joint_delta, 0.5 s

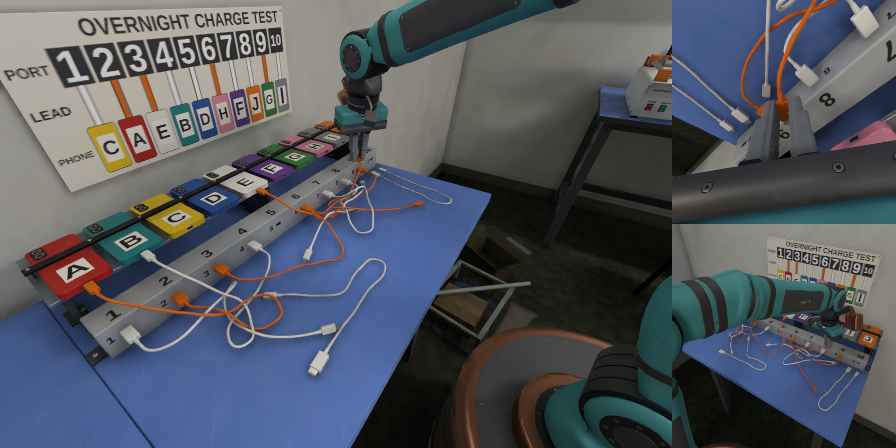R joints 45 4 107 -4 61 24, 508 -465 102, 5 -13 -99, 92 38 0, 11. Camera 526 227 403, 4 -80 -59, -100 -4 -2

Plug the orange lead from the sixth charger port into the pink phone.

R496522465536533279489
